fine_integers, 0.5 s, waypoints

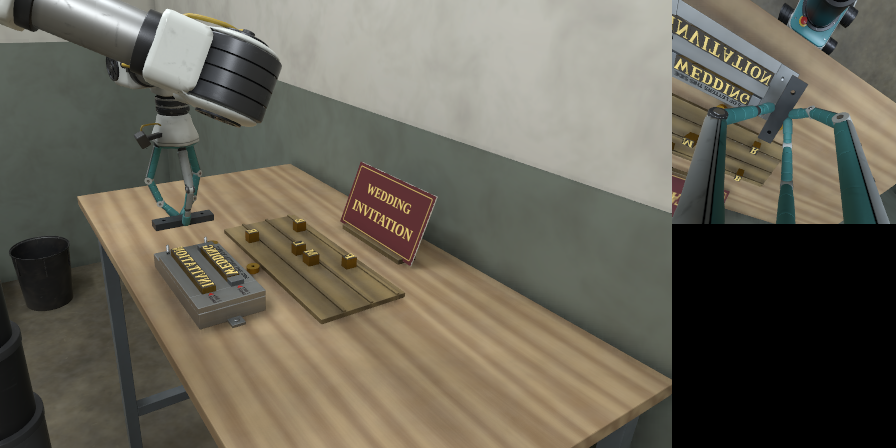R 382 2 97, 0 0 -100, 0 100 0, 18, tips 0 -22 200, 7 10 197, -6 10 197. Base. Camera 78 -1002 529, 51 76 -40, 84 -54 3
38162,231,9702,12,-31413,65,1801,0,-2208,19999,673,1022,19711,-582,1038,19705,0,0,0

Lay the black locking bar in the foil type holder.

37922,-137,7867,13,-31416,67,332,0,-128,19338,-166,-112,19289,208,-263,19207,0,0,0
